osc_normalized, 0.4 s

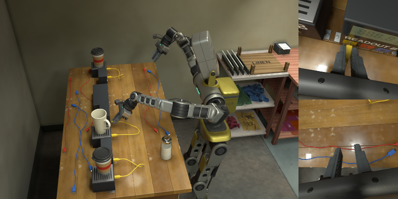R 342 -298 1301, 57 10 -82, 18 -98 0, 25. L 640 106 1143, 64 0 -76, 1 -100 1, 11. Base. Camera 643 1544 2411, -11 -78 -61, -99 14 0

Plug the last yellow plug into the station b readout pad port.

[0.000, 0.000, 0.000, 0.000, 0.000, 0.000, 0.54, 0.037, 0.002, -0.002, 0.003, -0.006, 0.001, 1.00, 0.000, 0.000, 0.000]
